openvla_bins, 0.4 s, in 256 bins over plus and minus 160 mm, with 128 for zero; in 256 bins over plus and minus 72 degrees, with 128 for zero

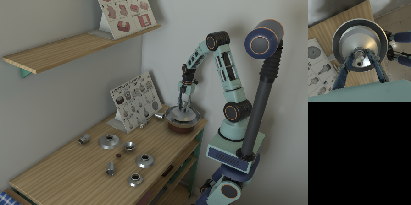R 196 32 1901, -6 86 51, 79 36 -50, 49. Base. Camera 1897, 6 -87 -50

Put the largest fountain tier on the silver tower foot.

128 128 128 128 128 128 137 128 128 128
